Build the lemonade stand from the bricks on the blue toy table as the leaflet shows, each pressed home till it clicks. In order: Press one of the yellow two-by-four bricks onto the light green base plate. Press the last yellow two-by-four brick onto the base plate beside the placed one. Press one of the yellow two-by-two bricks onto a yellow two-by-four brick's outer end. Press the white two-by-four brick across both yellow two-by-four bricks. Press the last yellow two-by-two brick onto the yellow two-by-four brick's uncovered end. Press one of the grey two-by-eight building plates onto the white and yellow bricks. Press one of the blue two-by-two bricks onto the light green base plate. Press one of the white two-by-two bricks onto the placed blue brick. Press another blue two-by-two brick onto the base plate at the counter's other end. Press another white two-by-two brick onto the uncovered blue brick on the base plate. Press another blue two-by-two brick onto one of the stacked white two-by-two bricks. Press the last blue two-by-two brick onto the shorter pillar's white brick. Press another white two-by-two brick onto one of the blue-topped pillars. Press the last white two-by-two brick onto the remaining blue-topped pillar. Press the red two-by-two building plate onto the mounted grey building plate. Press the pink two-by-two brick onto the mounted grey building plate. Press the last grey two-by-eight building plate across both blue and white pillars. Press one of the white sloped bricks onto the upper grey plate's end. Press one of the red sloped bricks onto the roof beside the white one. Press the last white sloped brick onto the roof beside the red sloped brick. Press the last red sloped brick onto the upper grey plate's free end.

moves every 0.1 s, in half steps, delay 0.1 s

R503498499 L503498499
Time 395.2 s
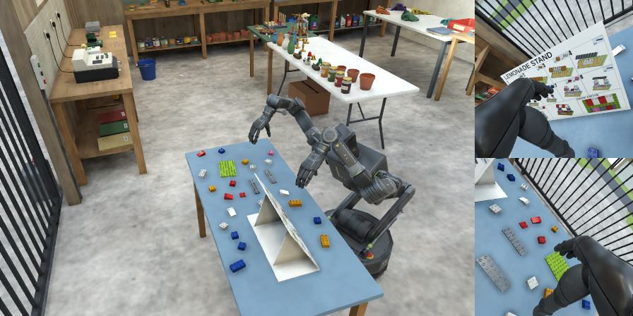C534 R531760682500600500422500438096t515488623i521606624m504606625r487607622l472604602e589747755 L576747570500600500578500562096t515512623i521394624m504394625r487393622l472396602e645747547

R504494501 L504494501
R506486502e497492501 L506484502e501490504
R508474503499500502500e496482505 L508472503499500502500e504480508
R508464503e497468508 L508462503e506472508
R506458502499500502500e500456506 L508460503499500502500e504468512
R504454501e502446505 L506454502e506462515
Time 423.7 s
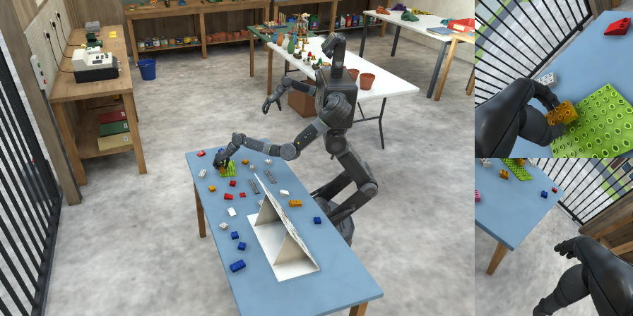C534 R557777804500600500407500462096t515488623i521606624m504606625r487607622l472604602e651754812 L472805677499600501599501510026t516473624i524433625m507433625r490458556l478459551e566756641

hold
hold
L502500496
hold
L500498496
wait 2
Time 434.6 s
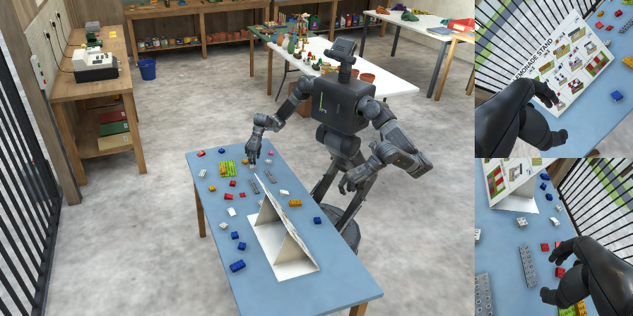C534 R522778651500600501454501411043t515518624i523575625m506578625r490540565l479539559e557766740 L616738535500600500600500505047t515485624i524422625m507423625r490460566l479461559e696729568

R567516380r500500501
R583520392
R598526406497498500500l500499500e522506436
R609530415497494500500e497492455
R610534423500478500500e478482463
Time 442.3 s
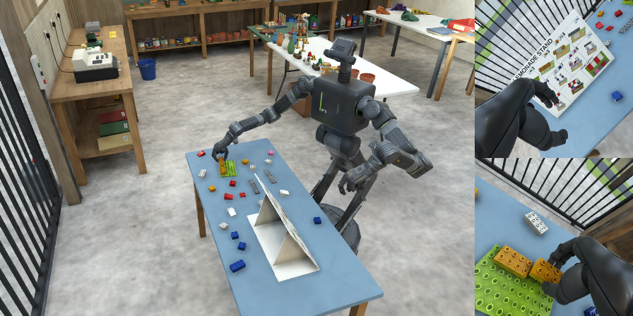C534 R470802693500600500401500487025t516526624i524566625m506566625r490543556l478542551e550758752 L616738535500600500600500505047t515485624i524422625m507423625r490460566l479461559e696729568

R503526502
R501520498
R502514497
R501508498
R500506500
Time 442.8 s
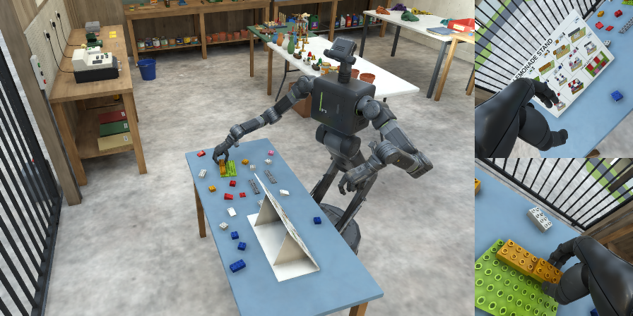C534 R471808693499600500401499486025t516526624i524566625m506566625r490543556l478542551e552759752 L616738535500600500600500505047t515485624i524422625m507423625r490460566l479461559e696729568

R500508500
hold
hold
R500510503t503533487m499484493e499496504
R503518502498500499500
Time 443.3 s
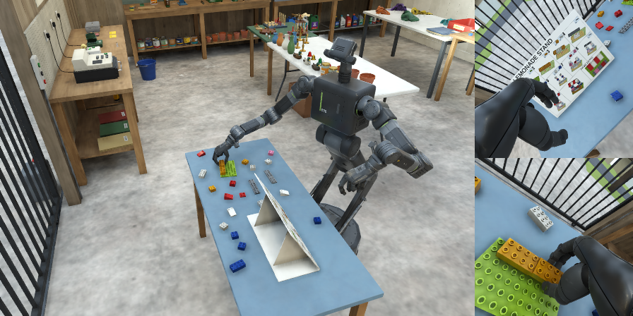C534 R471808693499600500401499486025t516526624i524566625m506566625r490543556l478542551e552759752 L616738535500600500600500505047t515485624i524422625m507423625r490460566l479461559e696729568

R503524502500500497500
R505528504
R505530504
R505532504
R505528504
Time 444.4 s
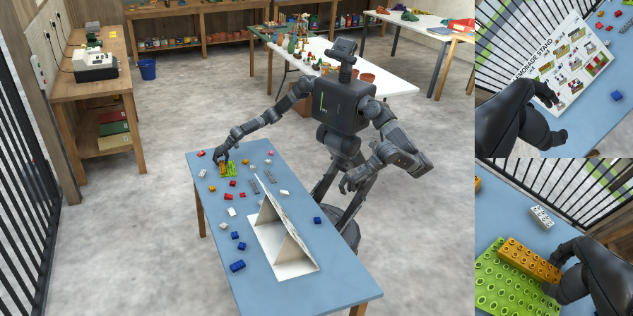C534 R470810693499600499401499486026t516525624i524566625m506566625r490543556l478542551e552759752 L617738536500600500600500505047t515485624i524422625m507423625r490460566l479461559e696729568

R499498502t500498500i500501500m500501500
R500496500t500498500i500502500m500502500
R500488500t500495500i500506500m500506500r500499501l500499501
R500476500t500492500i500509500m500509500r500499502l500500503
R499456502500510500500t500494500r500498506l500499504
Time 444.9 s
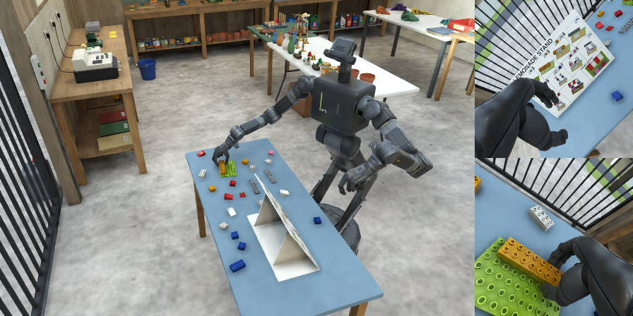C534 R471809693499600499401499486034t516521624i524571625m506570625r490543556l478542551e552759752 L616738535500600500600500505047t515485624i524422625m507423625r490460566l479461559e696729568

R506440502500520500500r500499504
R541440509500536500500l501497504
R582454518500552500500r500500502l501498503
R611476523501560498500t499500500l501499503
R619492526501562498500r500500502
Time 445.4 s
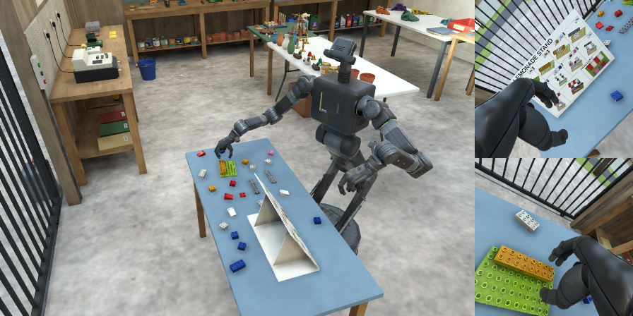C534 R478797695499600499400499510047t516515624i524578625m506577625r490541562l478539557e555761753 L616738535500600500600500505047t515485624i524422625m507423625r490460566l479461559e696729568

R616514527501562498500r500500502e563538488
R607530525501560498500t500501500r500500502l500500501
R576544516502546497500r500500502
R542550507502530497500
R515536504501516498500
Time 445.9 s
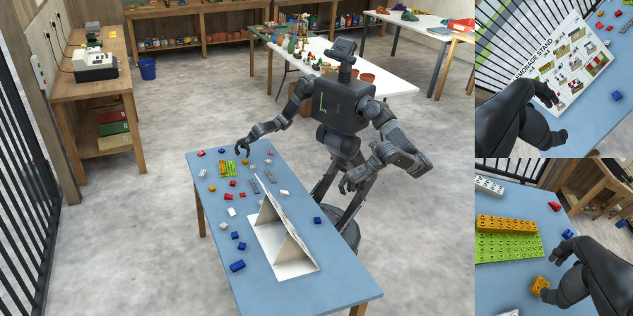C534 R505800700499600499417499556047t515516624i524578625m506577625r490541565l479539559e570770750 L616738535500600500600500505047t515485624i524422625m507423625r490460566l479461559e696729568

hold
hold
hold
R499516502500498497500t500502500i500497500m500498500
R499530502500496497500t500505500i500495500m500496500
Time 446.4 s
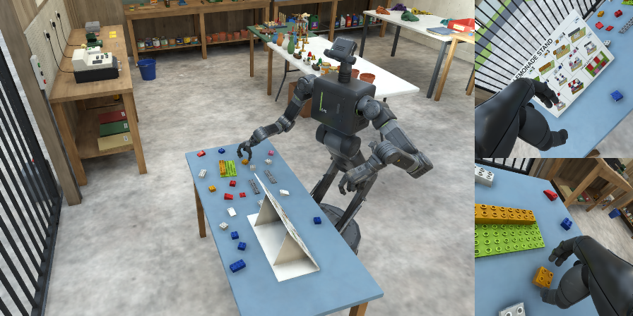C534 R507805701499600500421499562047t515516624i524577625m506577625r490541566l478539560e573771748 L616738535500600500600500505047t515485624i524422625m507423625r490460566l479461559e696729568

R502534501i500495500m500496500
R500526500t500504500i500495500m500496500
R500514500t500503500i500495500m500496500
Rt500503500i500495500m500496500
Rt500503500i500495500m500496500
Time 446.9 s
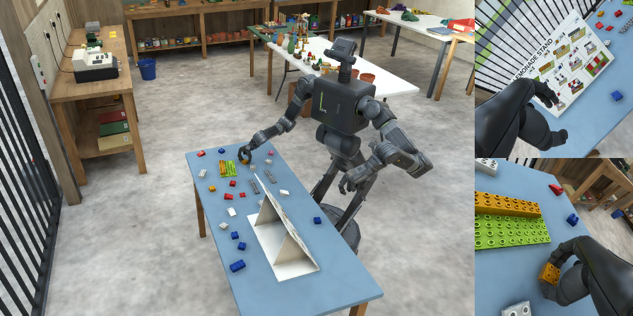C534 R507811701500600500420500560033t515522624i524569625m506571625r490541566l478539560e574772749 L616738535500600500600500505047t515485624i524422625m507423625r490460566l479461559e696729568

Rt500504500i500495500m500496500
Rt500499500i500499500m500496500
Rm500499500
Rt501513497i499493498m500496498r500500499l500501499
Rt502527492i498487496m500491496r500500497l501500497
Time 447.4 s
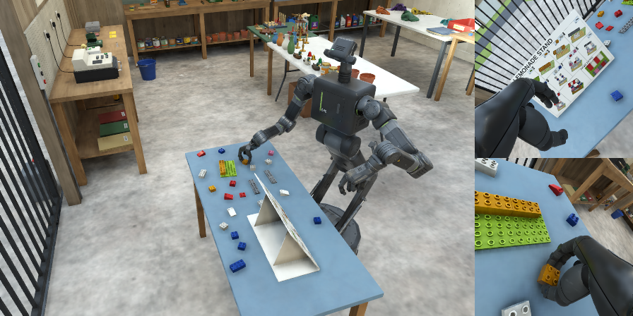C534 R507811701500600500420500560030t515521624i524566626m506567625r490541566l478539560e575772749 L616738535500600500600500505047t515485624i524422625m507423625r490460566l479461559e696729568

Rt504535488i497482494m499486494l501501497
Rt504533488r500500497
Rm499485494r500500497l501500498
R492488497500496500500l500500498
R485470491500486500500i498481493r500500497l500500498
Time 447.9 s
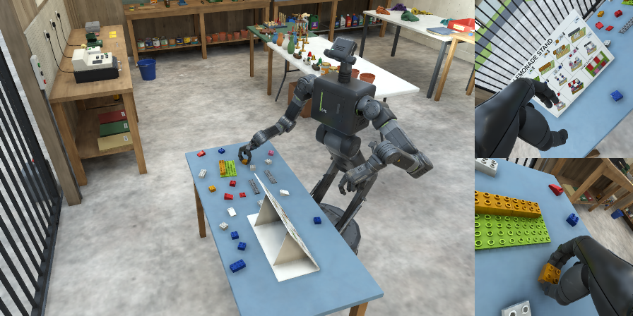C534 R507811701500600500420500560026t515525624i523566625m505566624r490541561l479539556e575772749 L616738535500600500600500505047t515485624i524422625m507423625r490460566l479461559e696729568

R462456471500472500500e456484501
R435458447500456500500r500501497l500501498e435476490
R413464430500446500500e422472480
R405468424498442499500
R402472424498440499500i498482494r499501498l500501498
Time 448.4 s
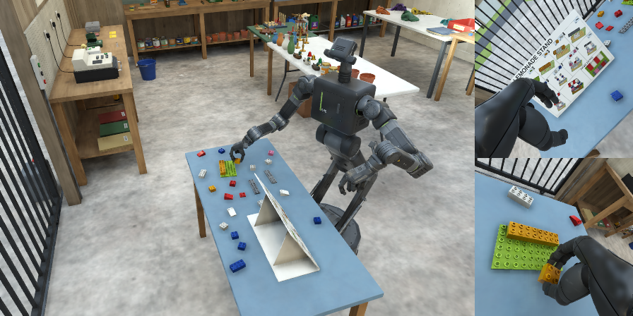C534 R493802689500600501405500531026t515525624i524565625m506566624r490541557l479541553e563768747 L616738535500600500600500505047t515485624i524422625m507423625r490460566l479461559e696729568

R405476424497440500500
R421492436499450502500
R443512453499464502500
R468520476499478502500
R487514490
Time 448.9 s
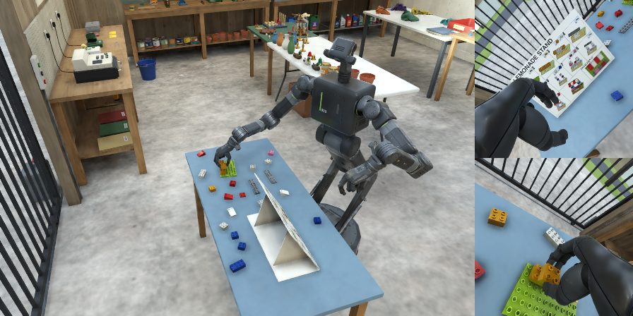C534 R474800674501600501400501490026t515525624i525565625m506566624r490542556l478542551e547760738 L616738535500600500600500505047t515485624i524422625m507423625r490460566l479461559e696729568

hold
hold
hold
R502504501497504500500
R503508500496506502500
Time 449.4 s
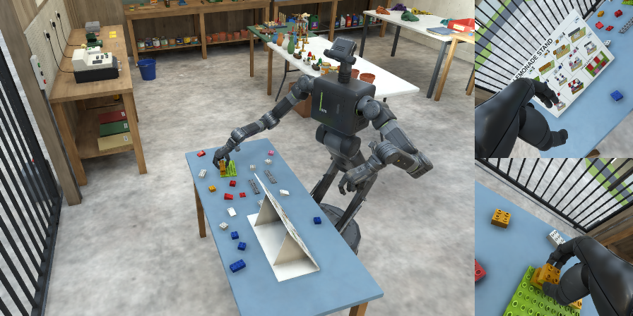C534 R473801673500600500401500488026t515525624i525565625m506566624r490542556l478542551e547760737 L616738535500600500600500505047t515485624i524422625m506423625r490460566l479461559e696729568

R503510500496506502500
R500508500
R499508502
R500508503
R500504503501500498500
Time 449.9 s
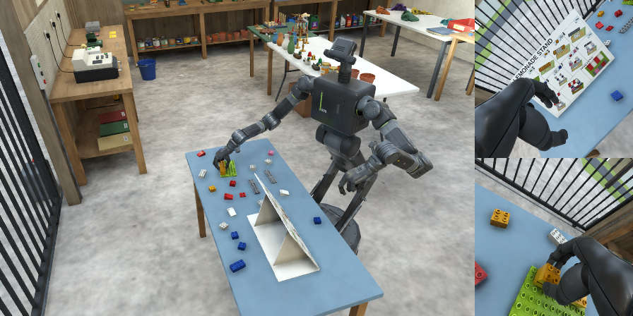C534 R473804673499600498400499491026t515525624i525565625m506566624r490542556l478542551e548761737 L616738535500600500600500505047t515485624i524422625m507423625r490460566l479461559e696729568

hold
hold
R500500503
R501498506498500499500
hold
hold
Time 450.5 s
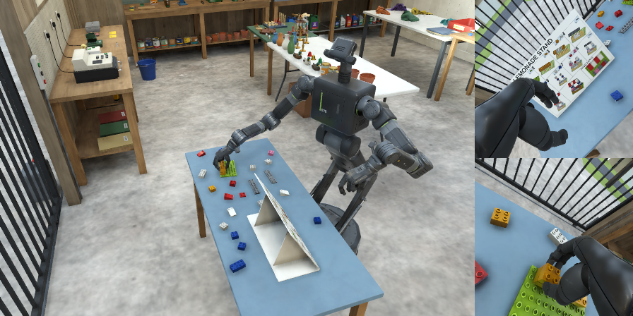C534 R473804673500600498400500491026t515525624i525565625m506566624r490542556l478542551e548761737 L616738535500600500600500505047t515485624i524422625m507423625r490460566l479461559e696729568

R500502500
R500504500
R502510501
R502514501500500497500
R503520502
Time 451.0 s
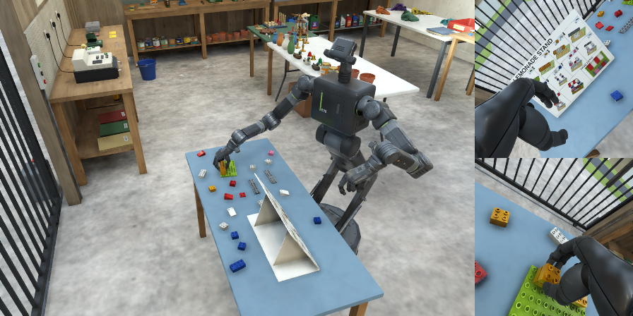C534 R473804673500600498400499491025t515525624i525565625m506566624r490542556l478542551e549761737 L616738535500600500600500505047t515485624i524422625m507423625r490460566l479461559e696729568

R503526502502500497500i496481493r500501500
R503522502
hold
hold
R502510504500500497500t503525492i499486495m500489496
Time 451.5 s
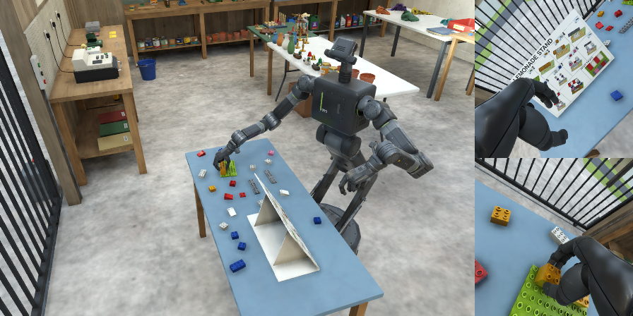C534 R473805673500600498400500491025t514525624i523565625m505566624r490543556l478542551e549761736 L617738535500600500600500505047t515485624i524422625m507423625r490460566l479461559e696729568

R500502503500500500500t501509498i500495499m500496499
R500500503t500499500i500501500m500501500
R500498503t500499500
R500492503t500499500i499502500m500502500
R499480502500502500500t500499500i499502500m500502500
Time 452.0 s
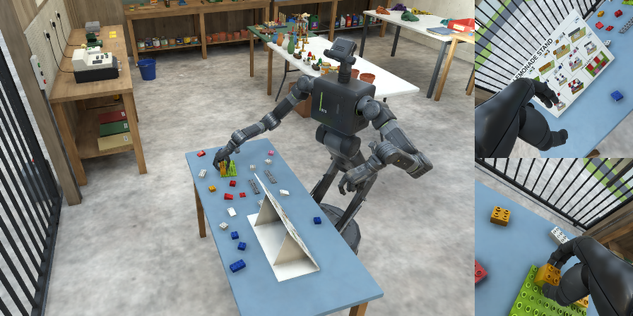C534 R473805673500600498400500491030t514523624i523567625m506568624r490543556l478542551e549761737 L616738535500600500600500505047t515485624i524422625m507423625r490460566l479461559e696729568

R484462501500506500500t500495500i500506500m500505500r500499501l500499501
R463450499500510500500t501492500i501509500m500509500r500499502
R424452497500516500500t501494500m500507501r500498506l501498505e453464456
R392466495500520500500r500499504l501499504e440450431
R386492493500522500500m501501500e444444419
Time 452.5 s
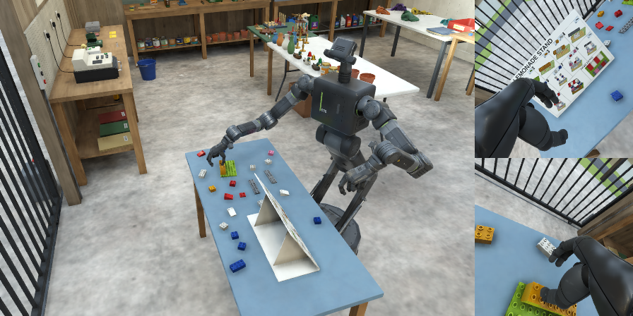C534 R463795673500600498400500500046t515516624i523577625m506577625r490541560l478539554e543758732 L616738535500600500600500505047t515485624i524422625m506423625r490460566l479461559e696729568

R396518493502522501500i500501500r500498503l500500502e453444410
R424538497502520501500
R457552500502514501500r500499503l500500502
R484548501502508501500t500501500
R497528500500504503500r500501501l501500502
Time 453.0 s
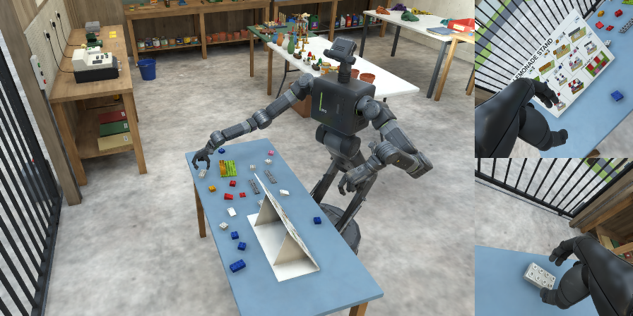C534 R443803671501600500401501516048t515515624i523578625m507577625r490539564l478539557e533745713 L616738535500600500600500505047t515485624i524422625m507423625r490460566l479461559e696729568

Rr500501501
Rr500501501
Rl500500501
hold
hold
R502512501t500505500i500495500m500496500
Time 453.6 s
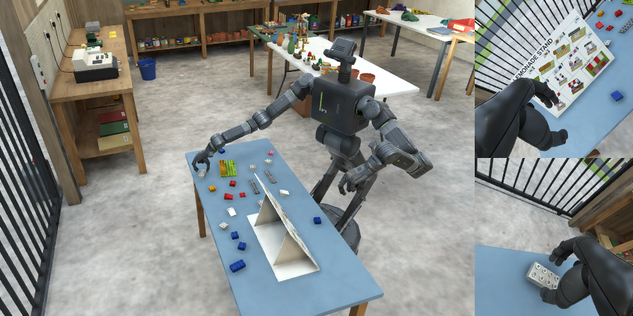C534 R443805671500600500401500517047t515516624i523578625m507577625r490540566l479539560e533744710 L616738535500600500600500505047t515485624i524422625m507423625r490460566l479461559e696729568

R502526501
R500530503i500495500m500496500
R500522503t500503500i500495500m500496500
R502512501t500503500i500495500m500496500
Rt500503500i500495500m500496500
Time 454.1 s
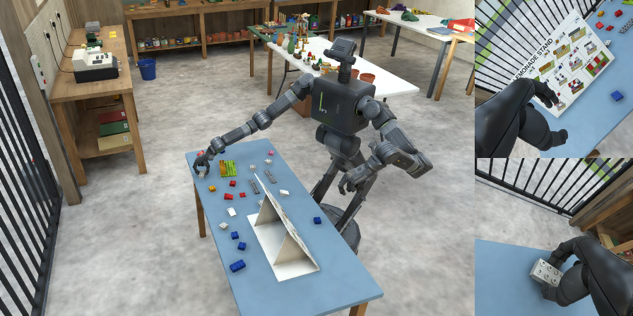C534 R443811671500600500401500517035t515521624i523570625m507571625r490540566l479539560e533744708 L616738535500600500600500505047t515485624i524422625m507423625r490460566l479461559e696729568

Rt500504500i500495500m500496500
Ri500495500m500496500
Rt500499500i500500499m500496500
Rt500506499i500496499m500498499
Rt502520495i499490497m499493497r500500498l500500498
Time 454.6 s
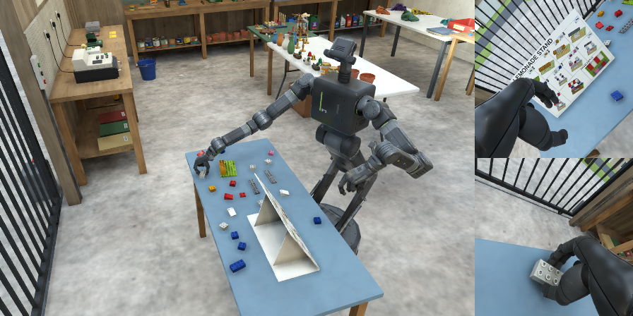C534 R443811671500600500401500517030t515522624i524566625m507567625r490540566l479539560e533744708 L616738535500600500600500505047t515485624i524422625m507423625r490460566l479461559e696729568

Rt503532490i498485496m499488495r500500497l501500497
Rt504534487i498483494m499486494r500500497
R500498503i497482494m499485494r500500497l501501497
Rr500500497
Rr500500497l500500498
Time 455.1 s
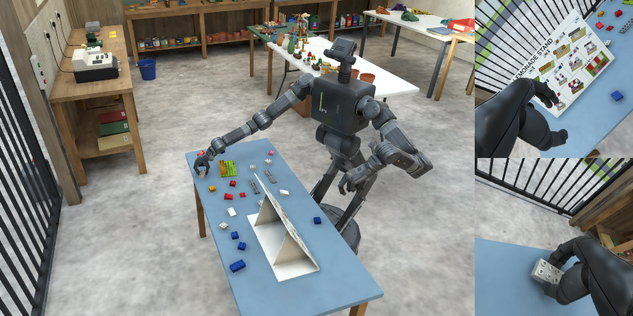C534 R443811671500600500401500517026t515526624i523566625m506567625r490540562l479540556e533744708 L616738535500600500600500505047t515485624i524422625m507423625r490460566l479461559e696729568

Ri498481494r500500497l500500498
R499498504
Rt503532488r500501498l500501498
hold
hold
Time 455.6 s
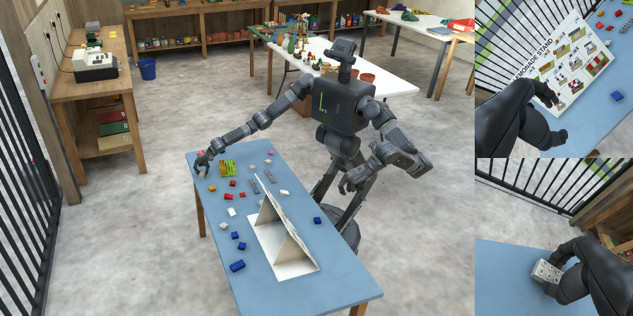C534 R443811671500600500401500517026t515526624i523566626m505567625r490540558l478541553e533743708 L616738535500600500600500505047t515485624i524422625m507423625r490460566l479461559e696729568

R514476508500496500500m500484494r500501499l500501499
R526452515500490500500
R546444528500484500500
R563450536498482499500r499501499l500500499
R581456542500478497500
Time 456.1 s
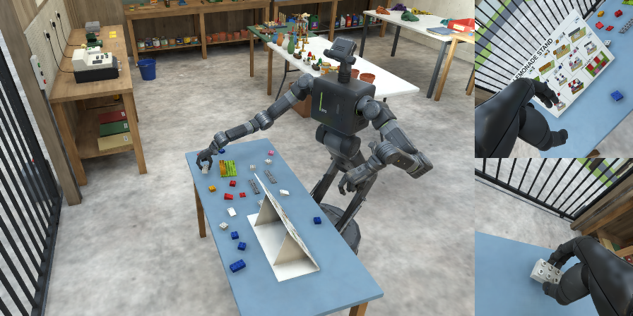C534 R449803675499600500400499509025t515526624i523566626m506566625r490542557l478542551e536750719 L616738535500600500600500505047t515485624i524422625m507423625r490460566l479461559e696729568

R592454548501474498500e538526618
R594462548501472498500
R578486540500478497500
R552508525500486497500
R523512513
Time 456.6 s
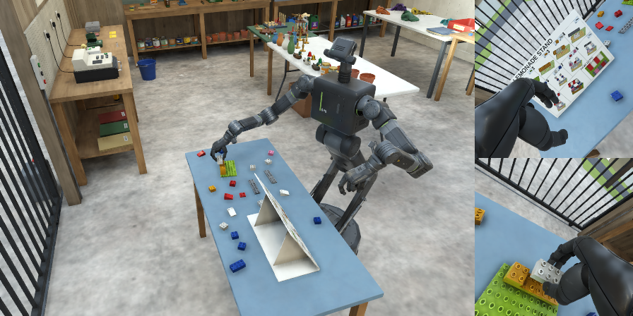C534 R470796685500600500401500490025t515526624i523566626m506566625r490542556l478542551e546757745 L616738536500600500600500505047t515485624i524422625m507423625r490460566l479461559e696729568

hold
R500500500
R500500500
hold
hold
R502514501498502503500
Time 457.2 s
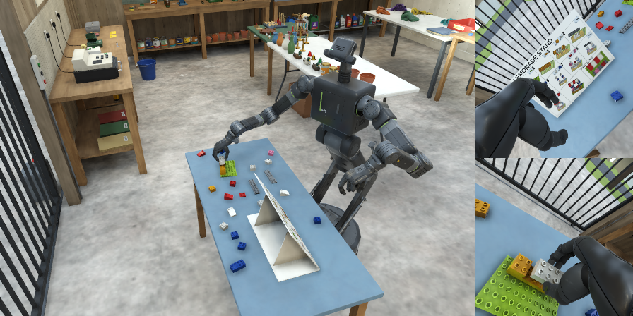C534 R472797686501600500401501488025t515526624i523566626m506566625r490542556l478542551e548757748 L616738535500600500600500505047t515485624i524422625m507423625r490460566l479461559e696729568

R500528500495504506500
R501530498
R500520497
R501512498
R501510498
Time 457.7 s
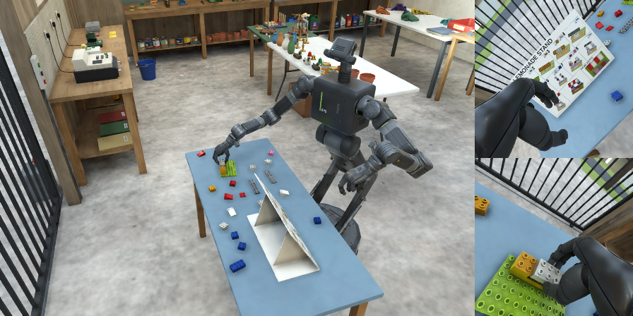C534 R472802685498600498401498490025t515526624i523566626m506566625r490542556l478542551e550759748 L616738535500600500600500505047t515485624i524422625m507423625r490460566l479461559e696729568

R500506500
R500508500
hold
hold
hold
R500512503
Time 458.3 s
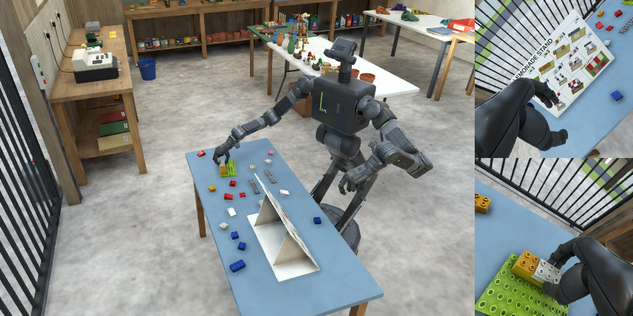C534 R472804685498600498401497490025t515526624i523566626m506566625r490542556l478542551e551760747 L616738535500600500600500505047t515485624i524422625m507423625r490460566l479461559e696729568

R502520504500498497500
R502524504
R504530505501500496500
R505532504
R505530504
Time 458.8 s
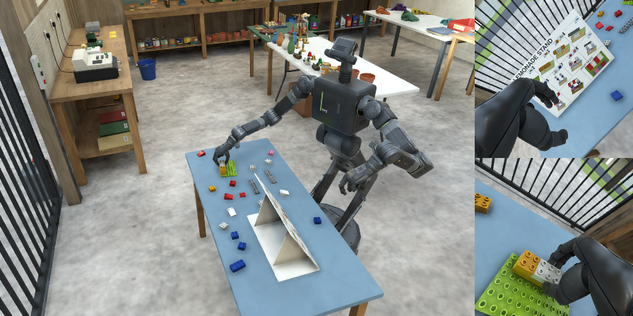C534 R472805685498600497401497489025t515526624i523566626m506566625r490542556l478542551e551760747 L617738535500600500600500505047t515485624i524422625m507423625r490460566l479461559e696729568

R505530504
hold
hold
R503522502t503525492i499486496m500489496r500501500
R502514504502500497500t501509498i500495499m500496499
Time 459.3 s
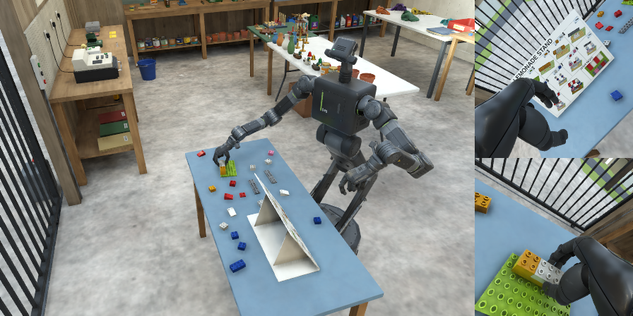C534 R472805685498600497401497490025t515525624i523566626m506566625r490542556l478542551e551760747 L617738536500600500600500505047t515485624i524422625m507423625r490460566l479461559e696729568

R500506503501500498500t500499500i500501500m500501500r500499500
R502502501500500500500r500499500
R502498501t500499500i499502500m500501500
R500494500t500498500i499502500m500502500
R499488502t500495500i500506500m500505500r500500501l500499501
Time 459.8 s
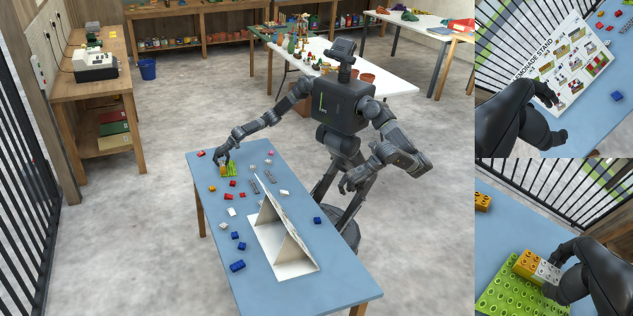C534 R472805685498600498401498490031t515523624i523568626m506568625r490542556l478542551e551760747 L616738535500600500600500505047t515485624i524422625m507423625r490460566l479461559e696729568

R499476502t500492500i500510500m500510500r500498503
R499456502500496500500t500494500m500508500r500499506l501498505
R498442493500492500500t500497500i500504499m500504500l501499504
R489446459501486498500r500500503l501498504
R480466418501480498500r500500502l501499503
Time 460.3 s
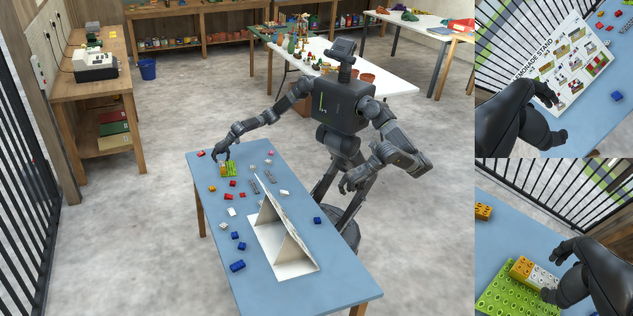C534 R471796684498600498401497486047t515515624i523578625m506578625r490541562l478540555e549758748 L616738535500600500600500505047t515485624i524422625m507423625r490460566l479461559e696729568

R473490388501476498500r500500502
R470506378501474498500r500500502l500500502
R472514380501476498500r500500502
R472518382500476500500l500500501
R473526385502476501500r500500501l500501501
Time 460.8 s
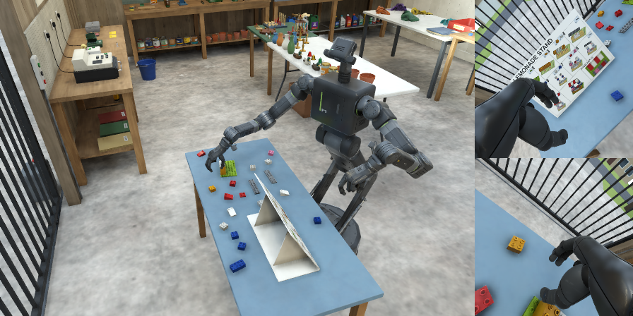C534 R465795656500600499406500466048t515515624i523578625m506578625r490540565l478538559e540755727 L616738535500600500600500505047t515485624i524422625m507423625r490460566l479461559e696729568

R474532394502476501500
R483538421499482502500
R490538454499490502500
R496528482499496502500
R498510496499498502500
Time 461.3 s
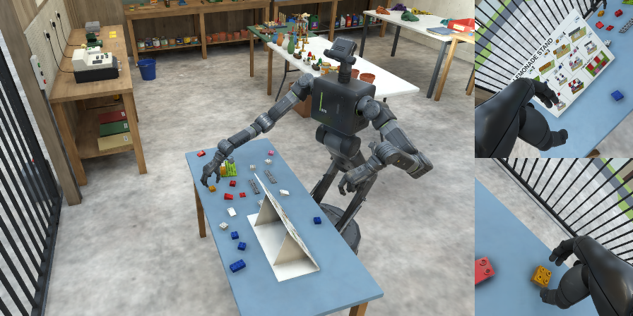C534 R460804636500600500412500452048t515515624i523578625m506578625r490540566l478539559e536746703 L616738535500600500600500505047t515485624i524422625m507423625r490460566l479461559e696729568

hold
hold
hold
R499516504t500505500i500496500m500495500
R499530504
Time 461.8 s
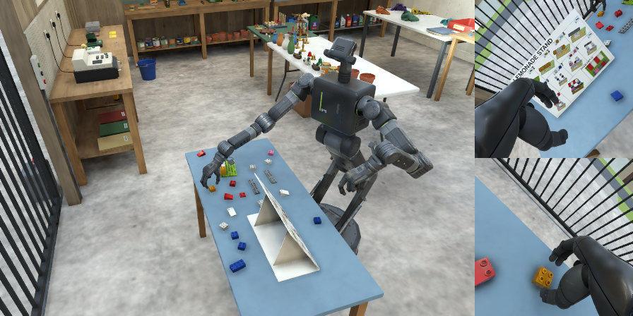C534 R460805635500600500412500452047t515516624i523578625m506578625r490540566l478539559e537745702 L616738535500600500600500505047t515485624i524422625m507423625r490460566l479461559e696729568

R500532503t500505500i500496500m500495500
R502522501500498500500t500504500i500496500m500495500
Rt500503500m500495500
R500504503t500503500i500496500m500495500
Rt500504500i500497500m500495500
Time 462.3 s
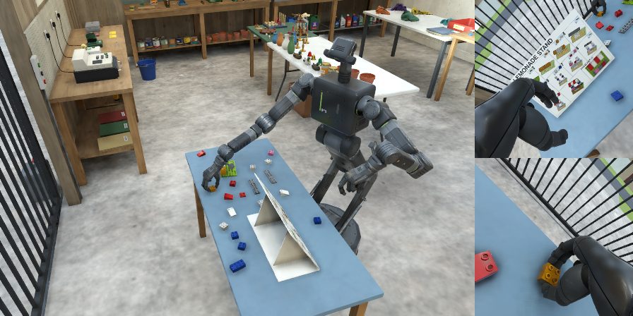C534 R460811635500600500413500451033t515522624i523571625m506569625r490540566l478539559e537745699 L616738535500600500600500505047t515485624i524422625m507423625r490460566l479461559e696729568

Ri500497500m500495500
R500498503t500499500i500497500m500501500
Ri500497501
Ri500497501
Rt500507499i500499500m500496499
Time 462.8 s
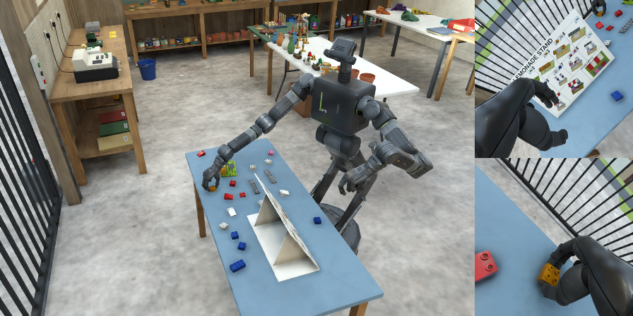C534 R460811635500600500413500451031t515522624i523567626m506568625r490540566l478539559e537745699 L616738535500600500600500505047t515485624i524422625m507423625r490460566l479461559e696729568

Rt502520495i499493497m500490497r500500498l501500498
Rt503531490i498487495m499485494r500500497
Rt503533488i498484494m499484493r500500497l501500497
R500480503500502500500m499483493r500500497
R500450503500506500500r500500497l501500498
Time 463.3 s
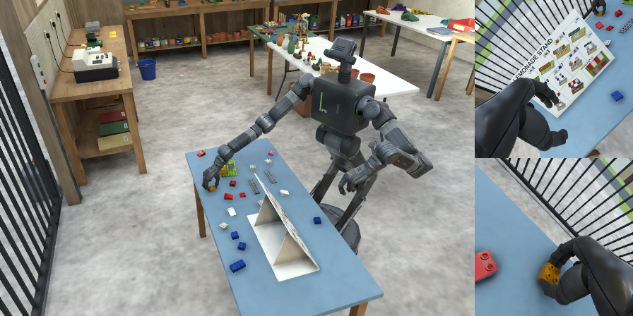C534 R460811636500600500413500451026t515525624i523566625m506566625r490540563l479539557e537745699 L616738535500600500600500505047t515485624i524422625m507423625r490460566l479461559e696729568

R502422514500510500500r500500497l500500498
R506406538498514499500t503533488r500500497l500500498e488512561
R510416571498518499500
R518446605500518500500r500501497l500501498
R522474626501520498500
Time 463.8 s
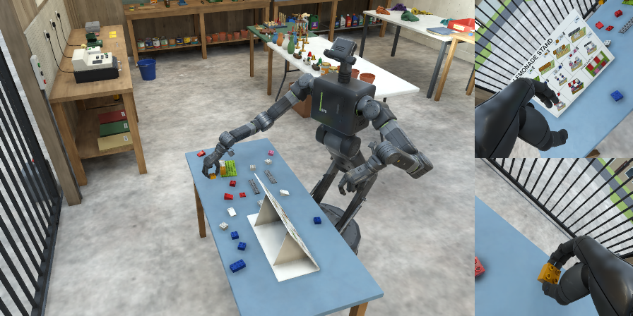C534 R461792645500600499408499461026t515525624i523566625m506566625r490540559l479540554e536748712 L616738535500600500600500505047t515485624i524422625m507423625r490460566l479461559e696729568

R523492634501520498500
R523498634500520497500r500501499l500501499
R523502637500518497500
R523506634500518500500
R522512631500520500500r499501499l500501499
